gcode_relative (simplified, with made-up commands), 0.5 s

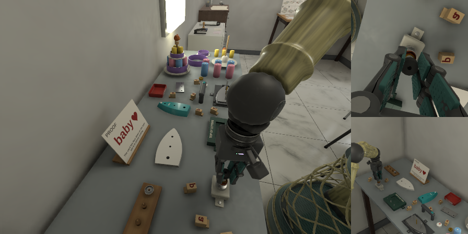R 754 -79 898, 1 -1 -100, 96 -28 1, 21. Camera 921 113 1279, -14 -75 -65, -98 20 -2

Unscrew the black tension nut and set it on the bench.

G91 G1 X0.0 Y-0.4 Z0.1 A0.0 B0.2 C59.5 S0.1
